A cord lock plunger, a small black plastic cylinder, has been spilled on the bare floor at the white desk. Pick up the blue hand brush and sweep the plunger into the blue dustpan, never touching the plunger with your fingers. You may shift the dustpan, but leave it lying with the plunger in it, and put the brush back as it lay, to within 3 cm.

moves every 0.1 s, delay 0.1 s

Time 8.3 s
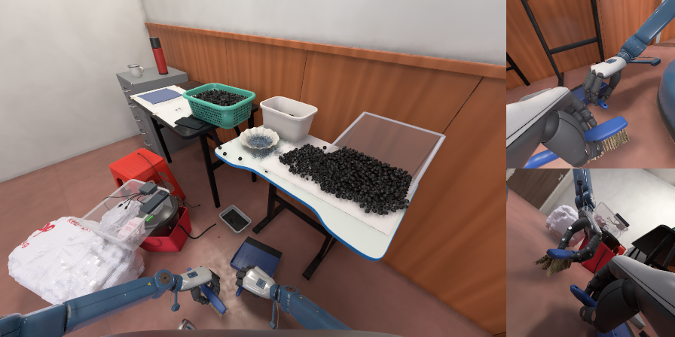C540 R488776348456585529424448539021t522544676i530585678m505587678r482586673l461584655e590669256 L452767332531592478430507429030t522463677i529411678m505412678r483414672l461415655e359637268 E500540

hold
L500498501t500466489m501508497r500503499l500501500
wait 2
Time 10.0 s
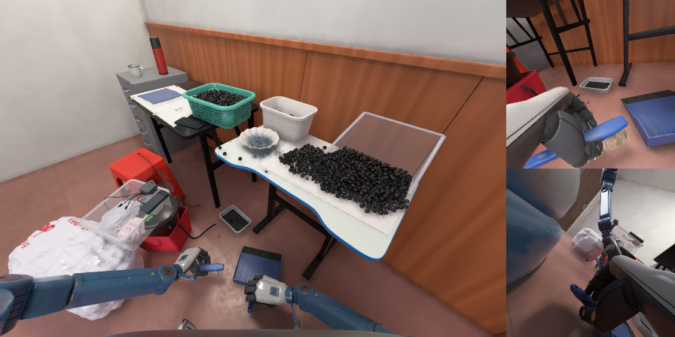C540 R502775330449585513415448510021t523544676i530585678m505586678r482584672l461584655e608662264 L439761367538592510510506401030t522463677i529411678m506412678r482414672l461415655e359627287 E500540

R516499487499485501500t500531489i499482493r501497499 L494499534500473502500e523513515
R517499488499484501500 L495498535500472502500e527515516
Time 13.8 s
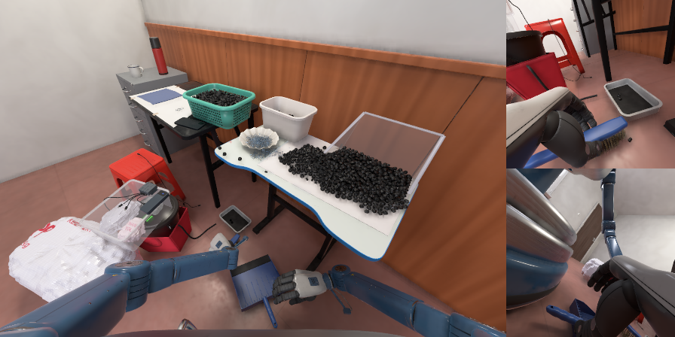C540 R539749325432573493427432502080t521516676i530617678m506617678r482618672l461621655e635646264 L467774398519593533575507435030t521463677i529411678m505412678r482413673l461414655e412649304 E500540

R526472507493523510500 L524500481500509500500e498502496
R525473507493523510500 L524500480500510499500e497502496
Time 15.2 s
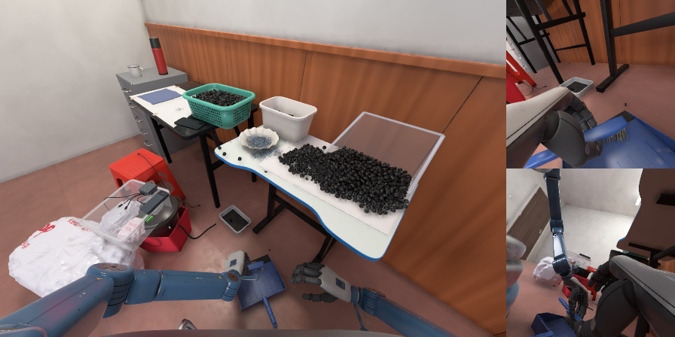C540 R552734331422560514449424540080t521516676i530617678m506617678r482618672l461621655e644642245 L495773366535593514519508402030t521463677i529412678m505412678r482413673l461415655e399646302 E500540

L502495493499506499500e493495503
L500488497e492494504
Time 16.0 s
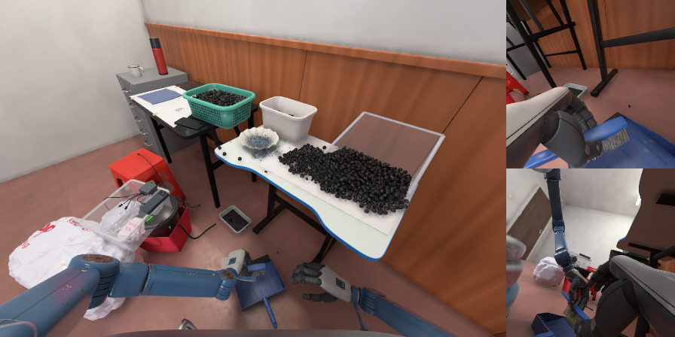C540 R552734331422560514449424540080t521516676i530617678m506617678r482618672l461621655e644642245 L496762363536593511512507401030t521463677i529412678m505412678r482413673l460415655e391640305 E500540

hold
hold
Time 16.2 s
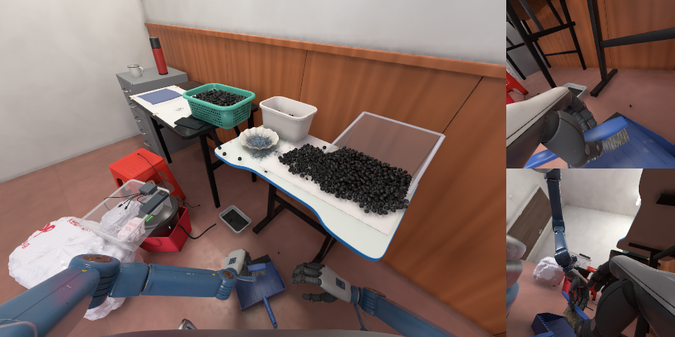C540 R552734331422560514449424540080t521516676i530617678m506617678r482618672l461621655e644642245 L496762363536593511512507401030t521463677i529412678m505412678r482413673l460415655e391640305 E500540

hold
hold
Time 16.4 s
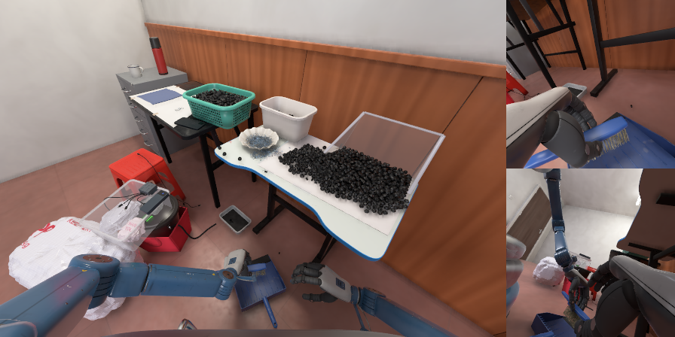C540 R552734331422560514449424540080t521516676i530617678m506617678r482618672l461621655e644642245 L496762363536593511512507401030t521463677i529412678m505412678r482413673l460415655e391640305 E500540

hold
R495503498502497498500t500503500i500498500m500499500r500499500l500499500 L506498509500503500500
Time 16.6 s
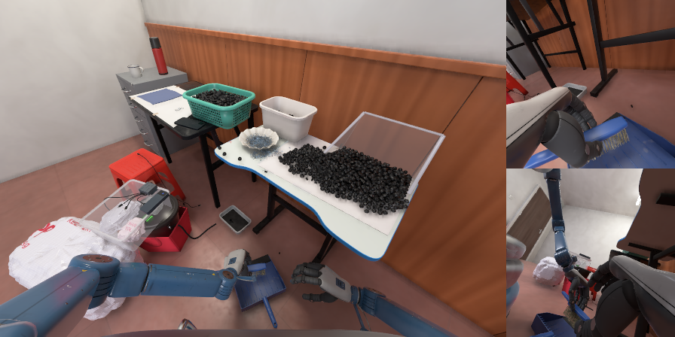C540 R552734331422560514449424540080t521516676i530617678m506617678r482618672l461621655e644642245 L496762363536593511512507401030t521463677i529412678m505412678r482413673l460415655e391640305 E500540

R491508496503493496500t500507500i500495500m500495500r500495500l500496500 L514497520500506500500
R485514495504488494500t500510500i500492500m500492500r500492500l500493500 L523495533500508500500e524492523
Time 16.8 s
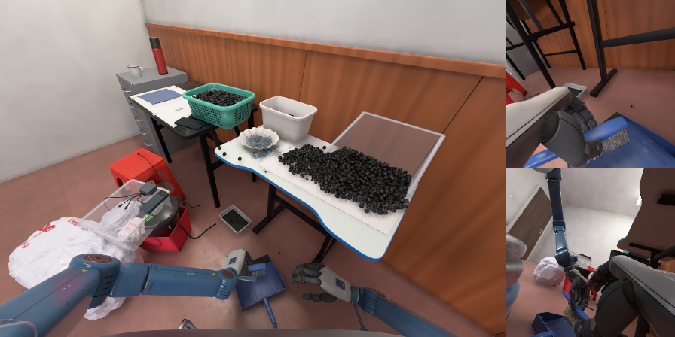C540 R551735330422562513446424537078t521517676i530616678m506617678r483618672l461620655e643643247 L498762365537592510509507401030t521463677i529412678m505412678r482413673l460415655e394640307 E500540

R482518493505485493500t500505500i500495500m500490500r500490500l500491500 L528495540500509500500e531490528
R479520493506484492500t500503500i500495500m500495500r500495500l500496500 L532495543500509500500e537491528
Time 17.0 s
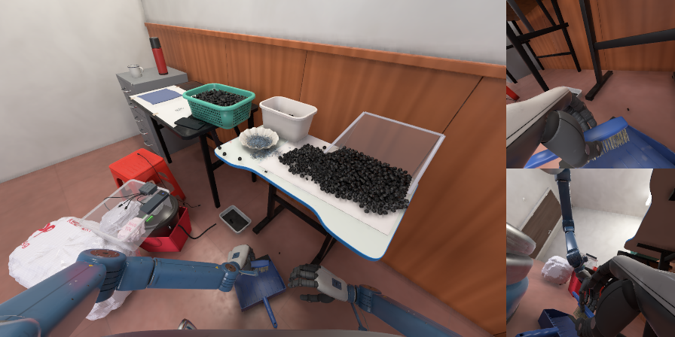C540 R548739329424565508440426529066t521523676i530610678m506611678r483612672l461615655e641644252 L503762372538592507503507400030t521463677i529412678m505412678r482413673l460415655e400638312 E500540

R480520492506483492500t500503500i500495500m500496500r500496500l500496500 L532497542500507501500e541493525
R480519492506483491500l500497500 L532497543501506501500e545494522
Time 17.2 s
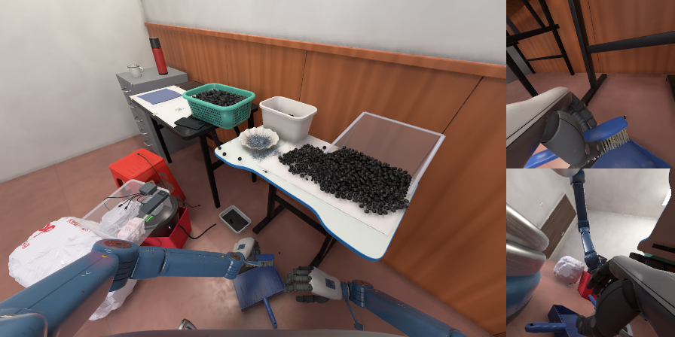C540 R544744326427568502433428518062t522524676i530608678m506607678r483608672l461612655e638646258 L510762381538592504496506400030t521463677i529412678m505412678r482413673l460414655e408636318 E500540

R480520492506483491500t500499500i499500500m500499500 L532499543501506500500e549495518
R480518492506484492500t500506499i500497499m500497499 L529504539501505500500e553500511
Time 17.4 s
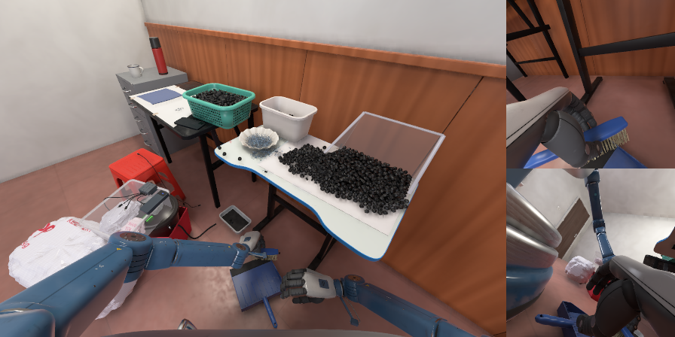C540 R540748324431573497427432506058t522526676i530605678m506605678r483606673l461609655e635646263 L517762390538592502491506401030t521463677i529412678m505412678r482413673l460414655e418635322 E500540

R481517493505486493500t500501500i500499500m500499500 L526509535501504501500e557505503
R482517493505486492500t500503500i500498500m500499500 L521511528502503501500e554509496
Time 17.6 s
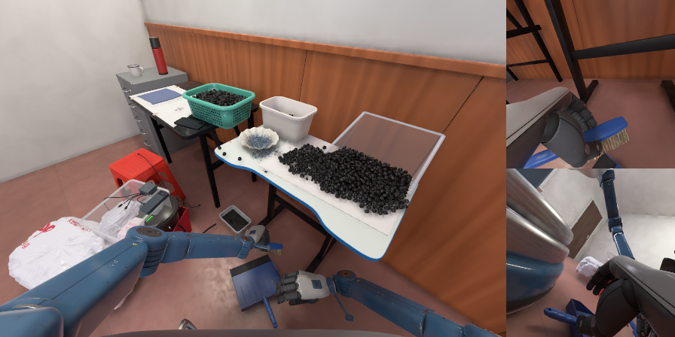C540 R536753322436576493424435494055t522528676i530604677m506604677r483606673l461609655e631648268 L523764398539592500487506401030t521463677i529412678m505412678r482413673l460414655e430636323 E500540

R480518492506484492500t500499501i500501501m500501501 L515509521502502501500e547509492
R482516493505486493500m500501500 L508505512e531507492
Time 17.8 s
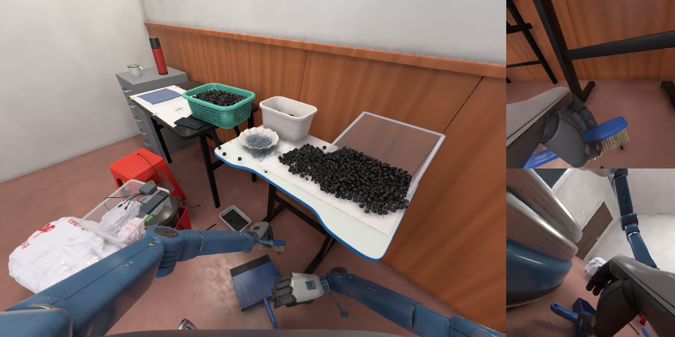C540 R532757321441580489422440484054t522529676i530604678m506604678r483606673l461609655e627648273 L528767404538592499484506401030t521463677i529412678m505412678r482413673l460414655e440637322 E500540

R485513494504489494500i500501500 L503501504e515505495
R492507497502493496500 Le504503497
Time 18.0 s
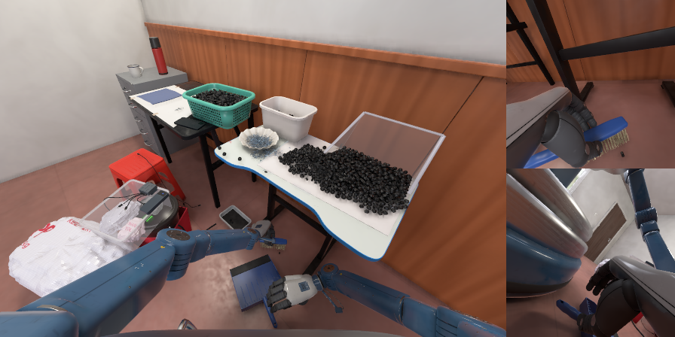C540 R528761319446583487421444474056t521528677i530605678m506605678r483606673l461609655e624649276 L529768406538592499483506402030t521463677i529412678m505412678r482413673l460414655e443638321 E500540

R497502499501497498500
hold
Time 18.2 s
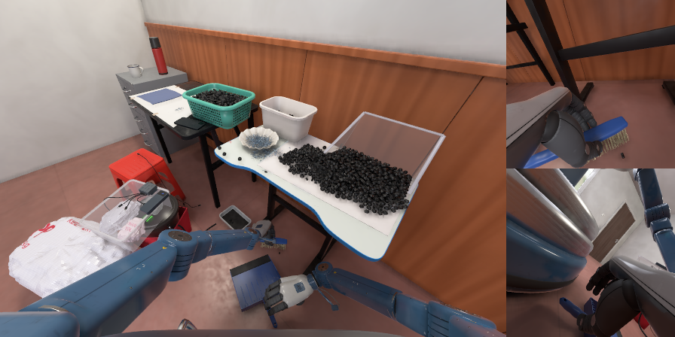C540 R527763318448584485421447470056t521528677i530605678m506605678r483606673l461609655e623649278 L529768406538593500484507402030t521463677i529412678m505412678r482413673l460414655e443638321 E500540

Lt498466489l499502500
R499498500
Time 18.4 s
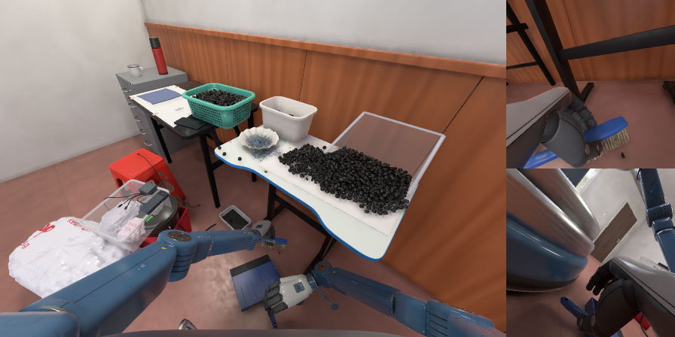C540 R527763318449585486421447469056t521528677i530605678m506605678r483606673l461609655e623649278 L529769406538593500484507402030t521463677i529412678m505412678r482413673l460414655e443638321 E500540

hold
hold
L499497499
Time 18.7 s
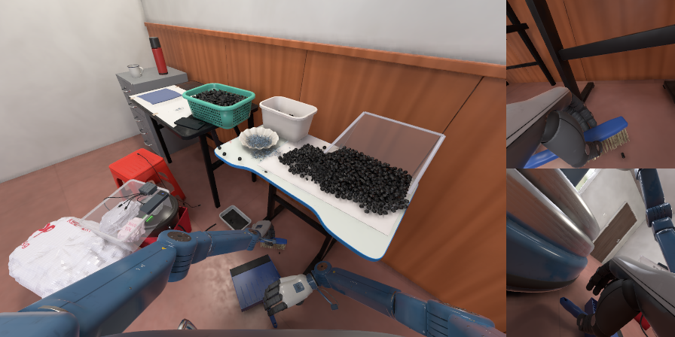C540 R527763318449585486421447470056t521528677i530605678m506605678r483606673l461609655e623649278 L529769406538593500484507401030t521463677i529412678m505412678r482413673l460415655e443638321 E500540

R499499500 Li500519494l501501500
hold
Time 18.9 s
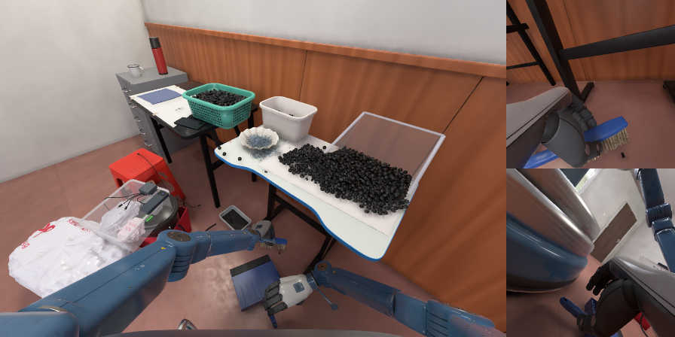C540 R527763318449585486421447470056t521528677i530605678m506605678r483606673l461609655e623649278 L529768406537593501484507401030t521463677i529412678m505412678r482413673l460414655e442638321 E500540

hold
hold
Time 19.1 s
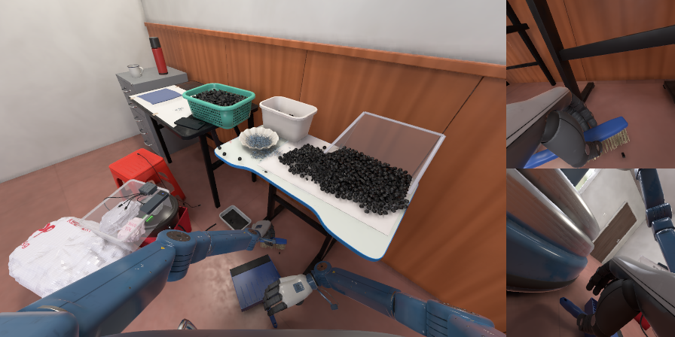C540 R527763318449585486421447470056t521528677i530605678m506605678r483606673l461609655e623649278 L529768406538593500484507401030t521463677i530412678m505412678r482413673l460414656e442638321 E500540

R497508499t500502500i500498500m500498500r500498500l500499500
R494519498500499500500t500505499m500499500l500498500
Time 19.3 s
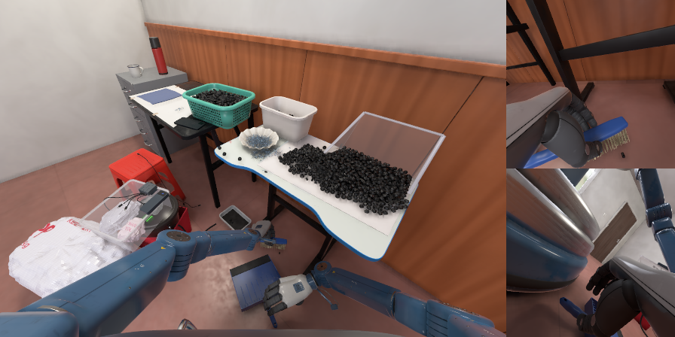C540 R527764318449585486421447470055t521528677i530604678m506605678r483606673l461609655e622650278 L529768406538593500484507402030t521463677i530412678m505412678r482413673l460414656e442638321 E500540

R491526496t500501500i500499500r500499500l500499500
R491526497m500499500r500499500l500499500
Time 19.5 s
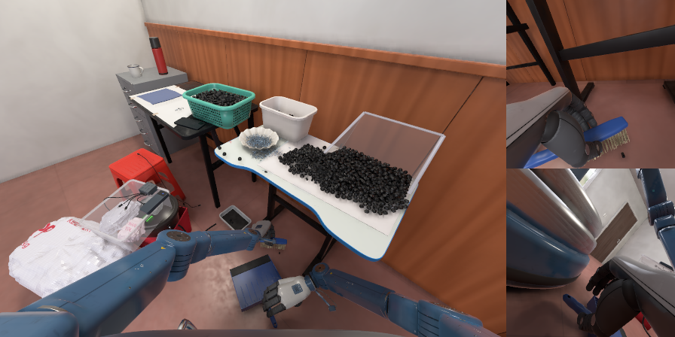C540 R525769318448584485422446469051t522531676i530603678m506604678r483605672l461607655e616653279 L529768406538593500484507402030t521463677i530412678m505412678r482413673l460414656e442638321 E500540

R492520497
R495512498
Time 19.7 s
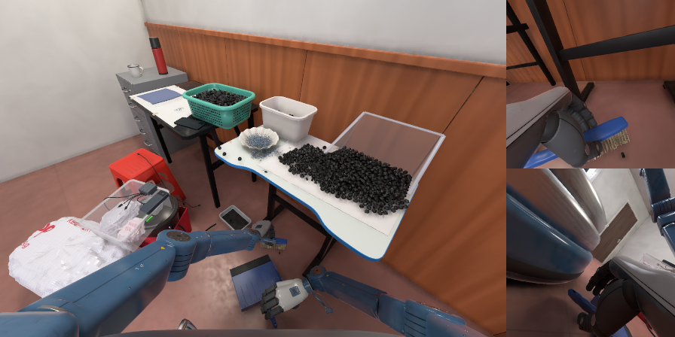C540 R523774317448584485422446469052t521530677i530603678m506603678r483604672l461607655e610655280 L529768406538593500484507402030t521463677i530412678m505412678r482413673l460414656e443638321 E500540

R498505499
hold
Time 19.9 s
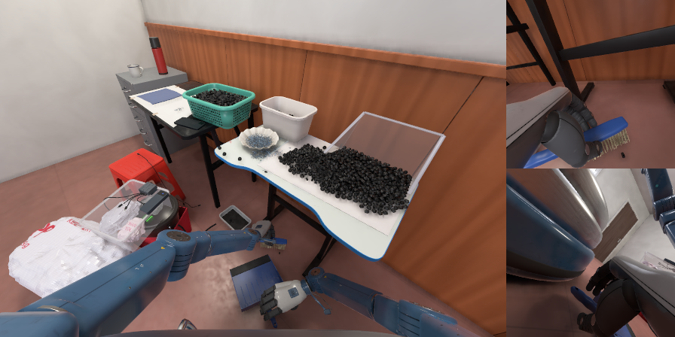C540 R522776317448584485422446469052t521530677i530603678m506603678r483604672l461607655e609656280 L529768406538593500484507402030t521463677i530412678m505412678r482413673l460414656e443638321 E500540

hold
Rt500502500i500499500m500499500r500499500l500499500
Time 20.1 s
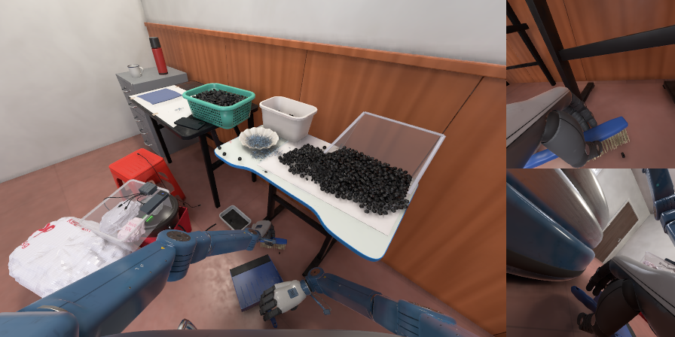C540 R523776317449584485421447469052t521530677i530603678m506603678r483604672l461607655e609656280 L529768406538593500484507402030t521463677i530412678m505412678r482413673l460414656e443638321 E500540

R500499500t500505500i500495500m500495500r500495500l500496500
Rt500505500l500496500
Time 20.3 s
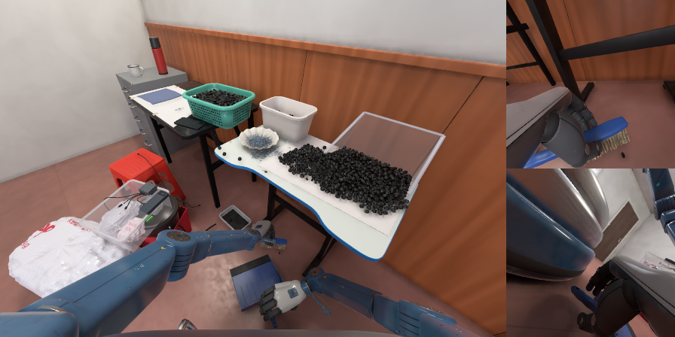C540 R523776317449585485421447469049t521532677i530602678m506601678r483602672l461606655e609656280 L529768406538593500484507402030t521463677i530412678m505412678r482413673l460414656e443638321 E500540

Rt500505500i500495500m500495500r500495500l500495500
Rt500505500i500495500m500495500r500495500l500495500
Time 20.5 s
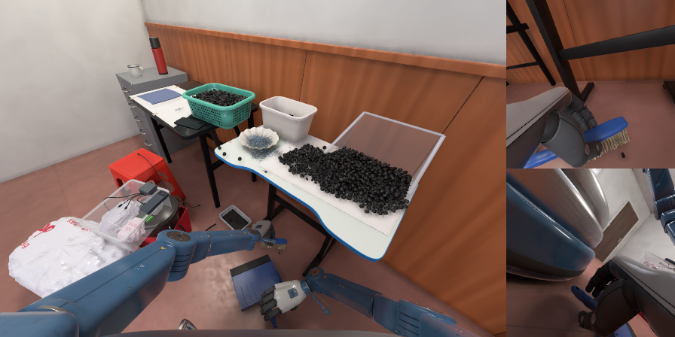C540 R523776317449585485421447469042t522535677i530598678m506598678r483599672l461603655e609656280 L529768406538593500484507402030t521463677i530412678m505412678r482413673l460414656e443638321 E500540

Rt500505500i500495500l500495500
Rt500505500i500495500m500495500r500495500l500495500
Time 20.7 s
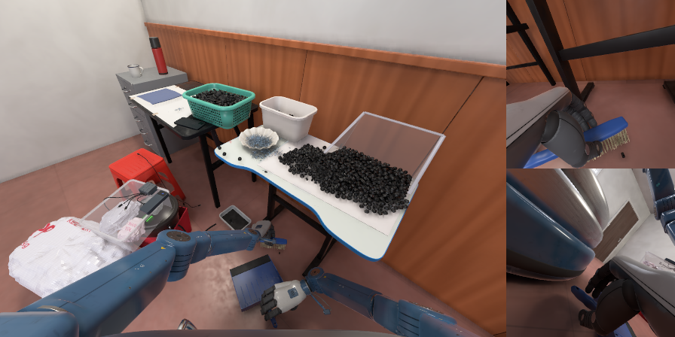C540 R523776317449585485421447469035t522538677i530595678m506595678r483595672l461599655e609656280 L529768406538593500484507402030t521463677i530412678m505412678r482413673l460414656e443638321 E500540

Rt500505500i500495500m500495500r500495500l500495500
Rt500505500i500495500m500495500l500495500
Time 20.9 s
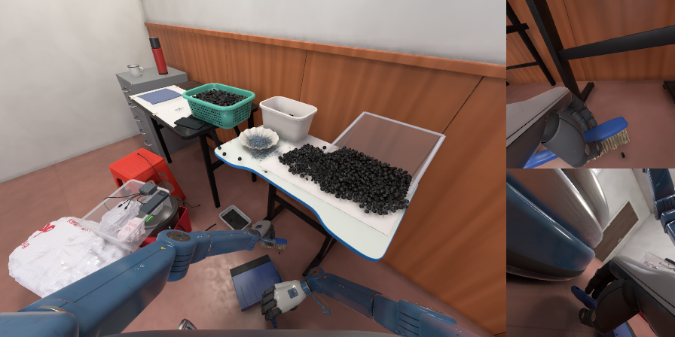C540 R523776317449585485421447469029t522541677i530592678m506592678r483592672l461596655e609656280 L529768406538593500484507402030t521463677i530412678m505412678r482413673l460414656e443638321 E500540

Rt500505500i500495500m500495500r500495500l500494500
Rt499500500i500495500m499500500r500496500l500494500
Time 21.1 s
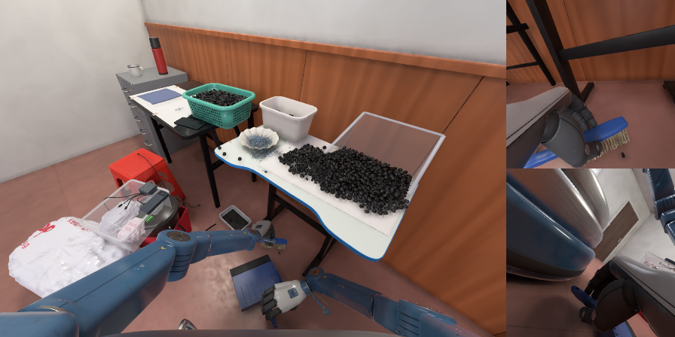C540 R523776317449585485421447469026t522543677i530589678m506590678r483590672l461592655e609656280 L529768406538593500484507402030t521463677i530412678m505412678r482413673l460414656e443638321 E500540

Rt500507498i500497499m500499499r500495500l500495500
Rt501520494i500492497m500495498
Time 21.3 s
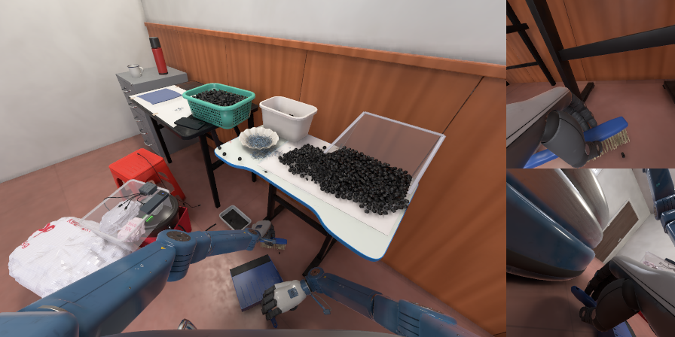C540 R523776317449585485421447469025t521542677i530588678m505590678r483588673l461589655e609656280 L529768406538593500484507402030t521463677i530412678m505412678r482413673l460414656e443638321 E500540

Rt503532489i499486495m501492497r500497499 Lt498467489l501503499
Rt503533488i499484495m500491497r500495498
R500498498500501500500t503533488i499483494m500490496l500499500
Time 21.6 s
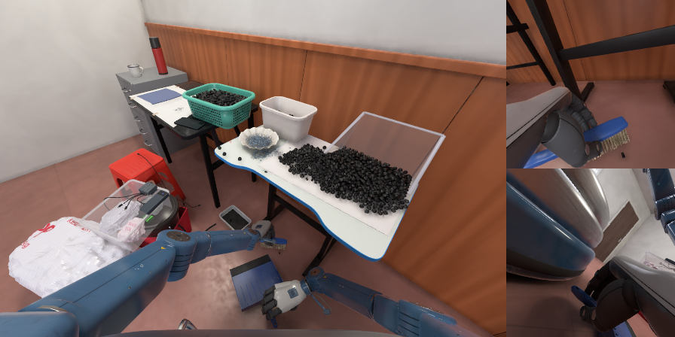C540 R523776317449585485421447469022t522545676i530588678m506589678r482588673l461588655e609656280 L529768406538593500484507402030t521463677i530412678m505412678r482413673l461414655e443638321 E500540

R501497497500502500500
R502497496499505500500
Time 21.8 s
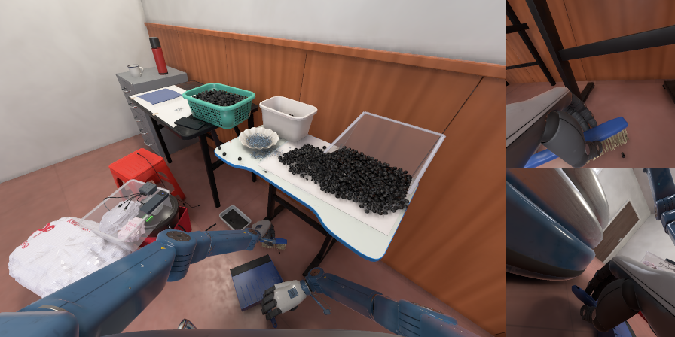C540 R523776316449585486421447469021t521546676i530587678m505589678r482588673l460587655e611656279 L529768406538593500484507402030t521463677i530412678m505412678r482413673l461414655e443638321 E500540

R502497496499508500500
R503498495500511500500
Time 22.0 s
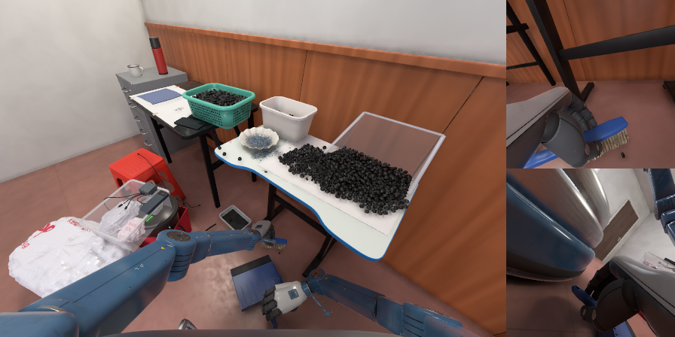C540 R523776316449585488420447472021t521545676i530587677m505589678r482588673l460587655e613656276 L529768406538593500484507402030t521463677i530412678m505412678r482413673l461414655e443638321 E500540

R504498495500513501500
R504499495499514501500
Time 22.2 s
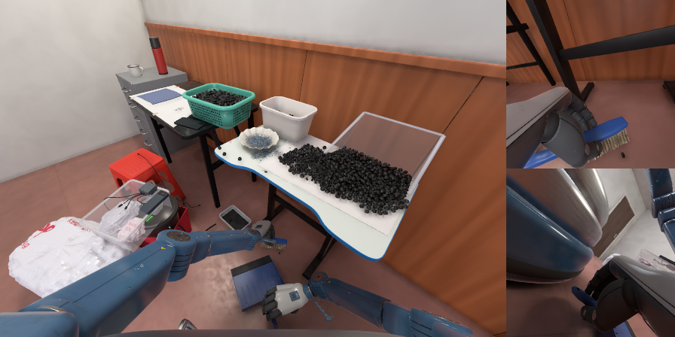C540 R523775315448585492417448478021t519546676i530587678m505590678r482587672l460587655e617656271 L529768406538593500484507402030t521463677i530412678m505412678r482413673l461414655e443638321 E500540

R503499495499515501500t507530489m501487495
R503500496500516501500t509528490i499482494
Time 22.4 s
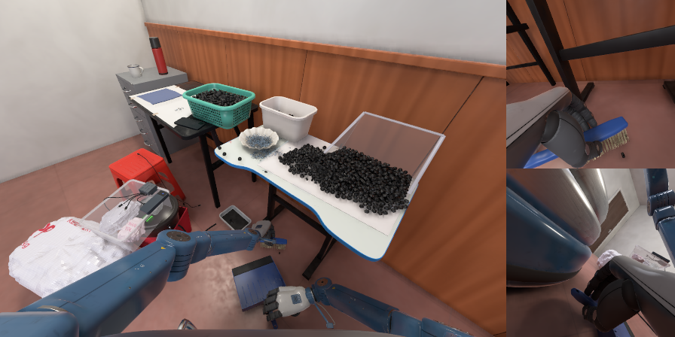C540 R524775315448585497416448487018t517550675i530588678m505590678r482584671l460587655e620656266 L529768406538593500484507402030t521463677i530412678m505412678r482413673l461414655e443638321 E500540

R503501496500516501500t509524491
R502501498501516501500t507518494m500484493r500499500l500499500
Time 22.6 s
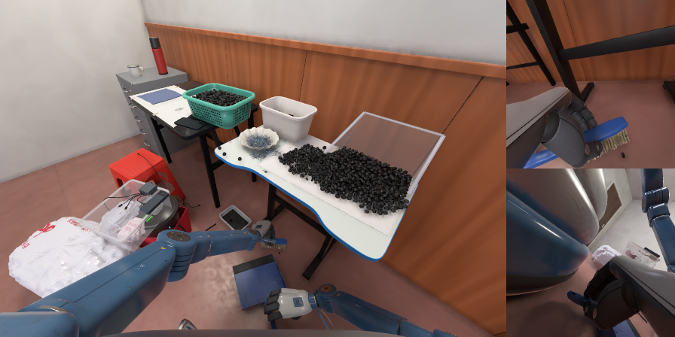C540 R524775314447585502415447496008t520558673i530583677m506591679r482583671l460587655e622656259 L529768406538593500484507402030t521463677i530412678m505412678r482413673l461414655e443638321 E500540

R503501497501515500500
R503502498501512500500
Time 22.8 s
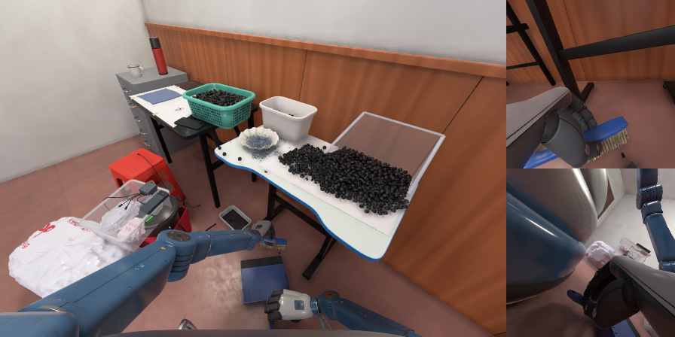C540 R525775314447585508416447506008t521558673i530583677m506590679r482582671l460586655e623657253 L529768406538593500484507402030t521463677i530412678m505412678r482413673l461414655e443638321 E500540

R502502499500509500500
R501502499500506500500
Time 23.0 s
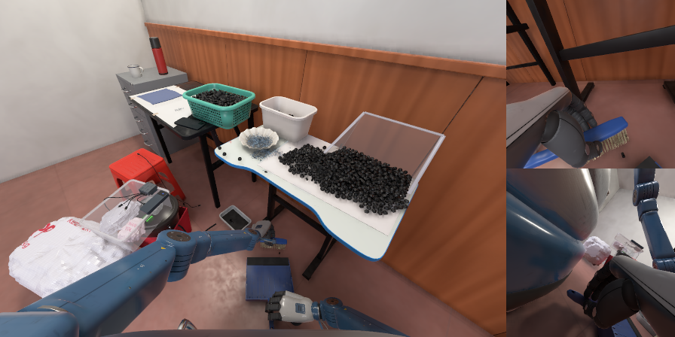C540 R525775314448584512416447512008t522558673i530583677m505590679r482582671l460586655e623657250 L529768406538593500484507402030t521463677i530412678m505412678r482413673l461414655e443638321 E500540

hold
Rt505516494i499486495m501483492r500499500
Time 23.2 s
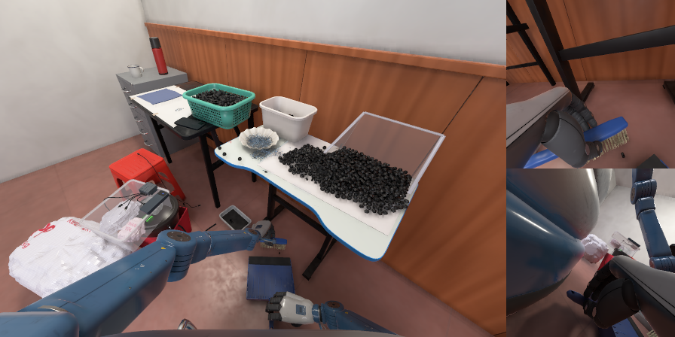C540 R525776314448584513417447514008t521558673i530583677m505590679r482582671l460586655e623657249 L529768406538593500484507402030t521463677i530412678m505412678r482413673l461414655e443638321 E500540

hold
Rt504512495i499489496m501487494
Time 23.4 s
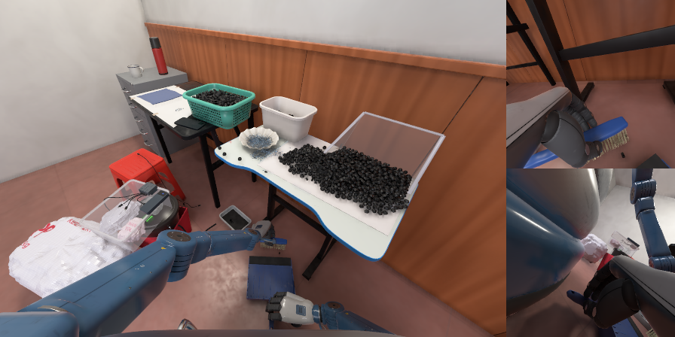C540 R525776314448584514417446514008t521558673i530583677m506590679r482581671l460586655e623657248 L529768406538593500484507402030t521463677i530412678m505412678r482413673l461414655e443638321 E500540

R500500500t501504499i500497499m500496499r500501500
R500499500t499500500i500501500m500501500
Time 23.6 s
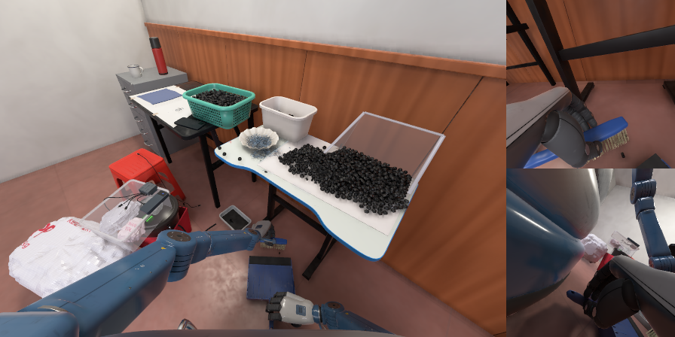C540 R525776314448584514417447514008t521557673i530583677m506590679r482581671l460586655e623657248 L529768406538593500484507402030t521463677i530412678m505412678r482413673l461414655e443638321 E500540

R500498500t500499500r500502500l500501500
R500498500i500501500m500501500r500502500l500502500
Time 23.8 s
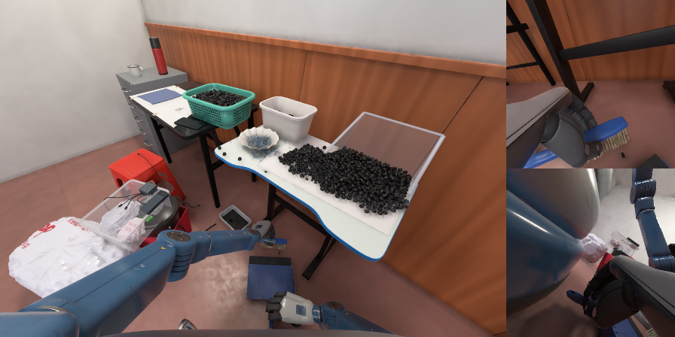C540 R525775314448585514417447515010t521557673i530584677m506591679r482582671l460586655e624657248 L529768406538593500484507402030t521463677i530412678m505412678r482413673l461414655e443638321 E500540

Rt500499500i500501500m500501500r500502500l500502500
R500499499t500497500i500504500m500503500r500503500l500504500
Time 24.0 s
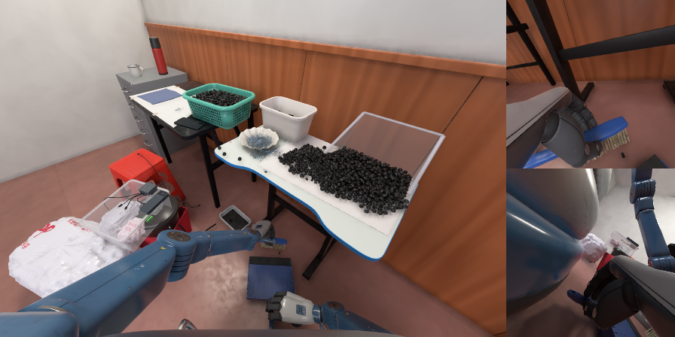C540 R525775314448585514417447515011t521556673i530585677m506592679r482584671l460587655e624657248 L529768406538593500484507402030t521463677i530412678m505412678r482413673l461414655e443638321 E500540

Rt500488501i500509500m500506499r500509501l500508500
R500499500t500483503i500514501m500507499r500513501l501512500 L500499500
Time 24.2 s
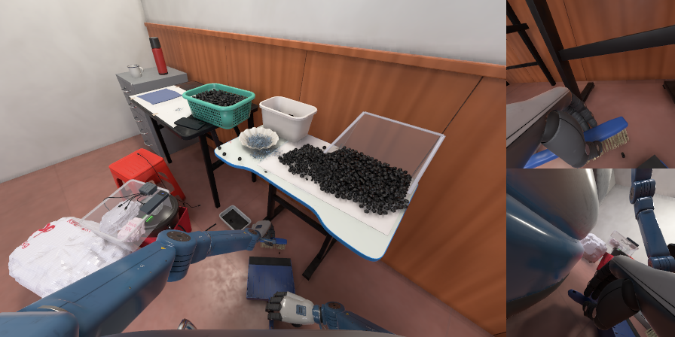C540 R525775314448585514417447515019t521552674i530589677m506595679r482587671l460591655e624657248 L529768406538593500484507401030t521463677i530412678m505412678r482413673l461414655e443638321 E500540

Rt500481503i499518501m500509499r500514501l501513500 L500502500
R500498500t500484502i499519500m500509500r500513501l500513500 L500506500
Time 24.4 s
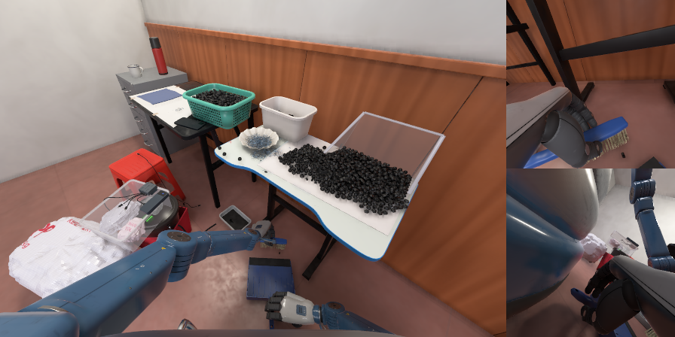C540 R526775314448585514417447515040t521539676i530600678m506600678r482597672l461600655e624657248 L529769406538593500484507402030t521463677i530412678m505412678r482413673l461414655e444639320 E500540

R503491499t501486501m500510500r500512500l500512500 L500508500
R506482499t501487500i500507500m500510500r500511500l500511500 L500509500
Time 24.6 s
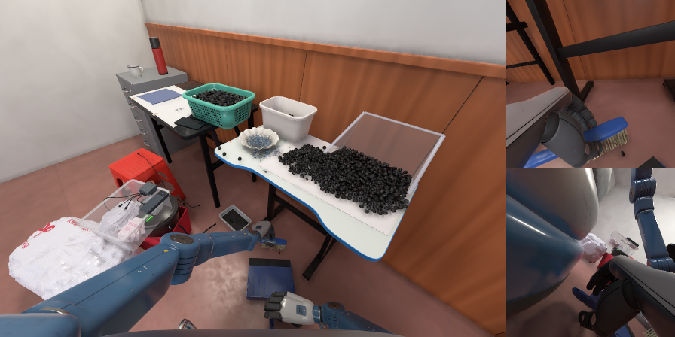C540 R526774314448585514417447515058t521530677i529612678m506606678r482605673l461608655e625656247 L529771406538593500484507402030t521463677i530412678m505412678r482413673l461414655e447640318 E500540

R510475498i501501501r500508500 L500508499
R511473497t500495500m500502500l500504500 L499506499
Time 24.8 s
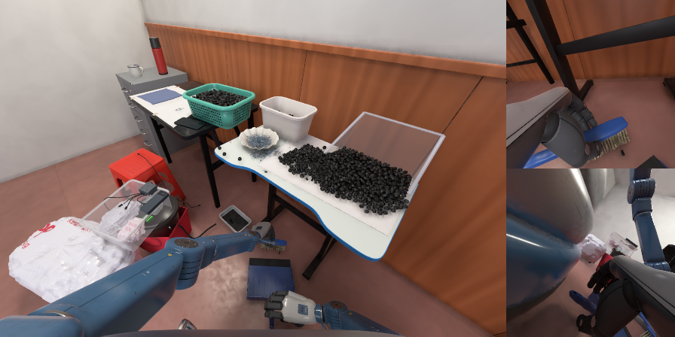C540 R528769313449585514416447515069t522523677i530614678m506612678r482611673l461614655e630653246 L529774406538593500484506402030t521463677i530412678m505412678r482413673l461414655e451642316 E500540

R508481498 L500502499
Ri500499500 Lt499467489l499503499
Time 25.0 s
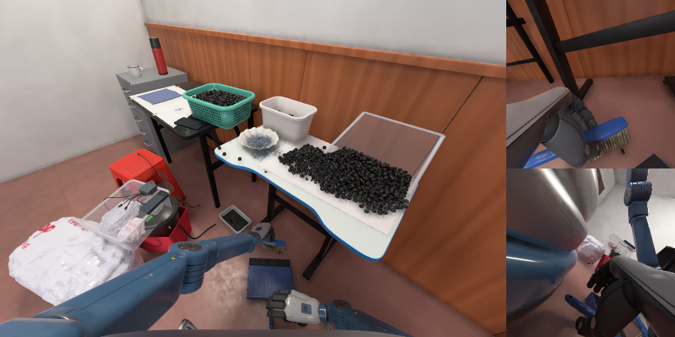C540 R530764313449585514416447515070t521521677i530613678m506612678r482613673l461616656e634650246 L529775406538593500484506402030t521463677i530412678m505412678r482413673l461414655e453643314 E500540

hold
hold
